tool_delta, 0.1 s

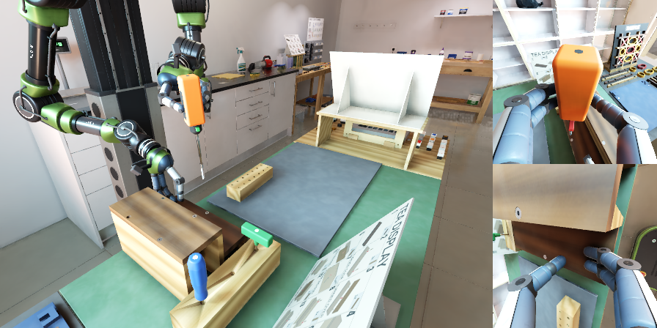R -212 432 622, 38 85 -37, -76 51 40, 26, tips 0 -22 145, 12 22 147, -12 21 147. L -128 151 587, 44 40 -80, -89 7 -45, 35, tips 0 25 143, 12 -27 146, -12 -26 146. Base. Camera 534, -1 46 89, 100 1 0

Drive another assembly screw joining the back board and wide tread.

R501506506499501500517t500500500i500500500m500532504 L521557509494501502485t500461480i500537484m500537483 B500500500
